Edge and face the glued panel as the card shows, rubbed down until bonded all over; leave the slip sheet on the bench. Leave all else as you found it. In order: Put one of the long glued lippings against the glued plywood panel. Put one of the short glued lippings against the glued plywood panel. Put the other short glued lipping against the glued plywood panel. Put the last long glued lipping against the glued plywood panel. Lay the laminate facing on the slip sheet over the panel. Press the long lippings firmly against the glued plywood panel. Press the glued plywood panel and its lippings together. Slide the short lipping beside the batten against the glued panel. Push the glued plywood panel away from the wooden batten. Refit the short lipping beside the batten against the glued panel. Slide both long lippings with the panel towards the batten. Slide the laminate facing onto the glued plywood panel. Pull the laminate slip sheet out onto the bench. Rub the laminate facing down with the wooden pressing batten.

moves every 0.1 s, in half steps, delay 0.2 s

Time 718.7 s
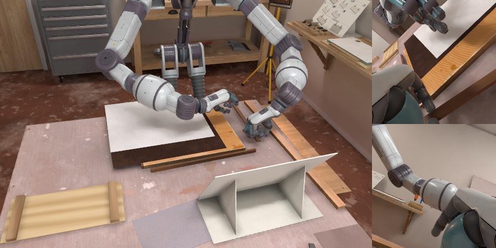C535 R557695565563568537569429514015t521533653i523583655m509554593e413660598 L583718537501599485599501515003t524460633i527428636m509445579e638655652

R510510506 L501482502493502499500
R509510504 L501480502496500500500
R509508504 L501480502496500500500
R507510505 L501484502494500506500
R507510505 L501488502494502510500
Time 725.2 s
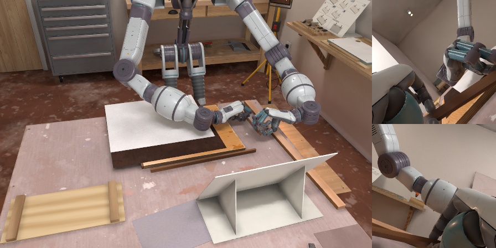C535 R577715577566566537567426511000t521545653i524570655m509554591e431674604 L582710537434570472573568497003t524460634i527428636m509445579e627669655

Ri502488496m500500496
Rm500500496
Rm500500496
hold
Rm500500496
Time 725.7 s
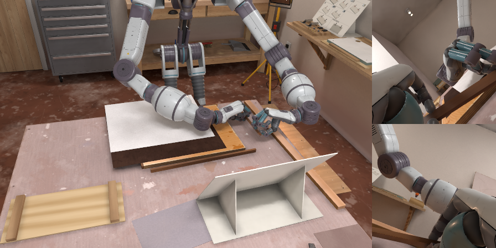C535 R577715577566566537567426511000t521545653i524569655m509554584e431674604 L582710537434570472573568498003t524460634i527428636m509445579e627669655

hold
Rm500501497
hold
hold
Lt501495498i501505497
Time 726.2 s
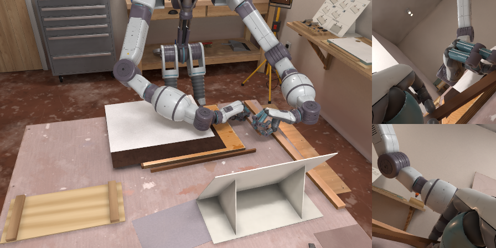C535 R577715577566566537567426511000t521545653i524569655m509555580e431674604 L582710537434570472573568497003t524460634i527428636m509445579e627669655

Lt500499500i500501500
Lt500501500i500499500
R500500500
Lt500502500i500498500
Lt500502500i500498500
Lt500505500i499495500m500500501
Lt500508501i499490500m500501507
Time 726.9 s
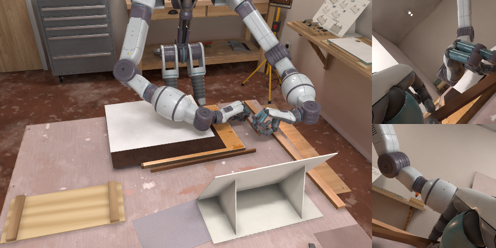C535 R577715577566566537567427511000t521544653i524569655m509555580e431674604 L582710537434570472573568497006t524462634i527426636m509445579e627669655

Lt500509501i498489500
Lt500505500m500500507
Lt500501499m500500507
Lm500500507
Lt500499499
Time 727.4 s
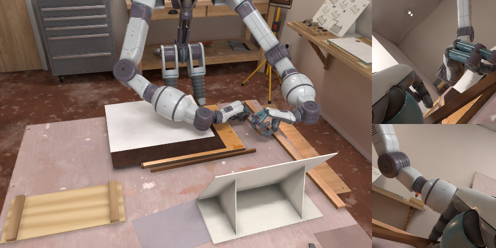C535 R577715577566566537567427511000t521544653i524569655m509555580e431674604 L582710537434570472573568497020t524471634i525415636m509445586e627669655

hold
hold
L503498501
L506494503
L511490503
L514486504
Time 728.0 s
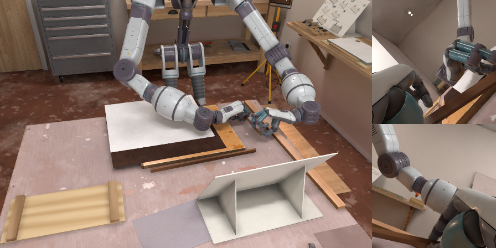C535 R577715576566566537567427511000t521544653i524569655m509555580e431674604 L582710537434570472573568497019t524470633i525414636m509446592e627669655

L514484506
L514486504501500497500
L514488501
L520488494505498493500e519480497
R500498500 L524490485511496487500
